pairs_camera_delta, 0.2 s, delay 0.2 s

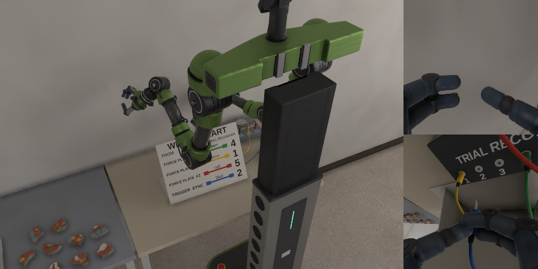R -7 -15 2059, -20 98 4, 97 19 15, 0, tips 0 -6 129, 12 -1 127, -12 12 132. L -367 -158 1838, -76 -5 64, -20 97 -15, 22, tips 0 20 129, 12 -19 131, -12 -19 130. Base. Camera 1487, -3 -76 -65

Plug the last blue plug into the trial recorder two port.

R: position x=-13 y=+53 z=+29 rotation rx=-8.4 ry=+8.2 rz=+4.3 thumb thumb_x=+0 thumb_y=+16 thumb_z=-11 index index_x=+0 index_y=-7 index_z=-6 middle middle_x=+0 middle_y=-23 middle_z=-17 | L: position x=+0 y=+0 z=+0 grip=-1 thumb thumb_x=+0 thumb_y=+1 thumb_z=+0 index index_x=+0 index_y=+0 index_z=+0 middle middle_x=+0 middle_y=-1 middle_z=+0 | base forward=+0 left=+0 turn_left=+0.0
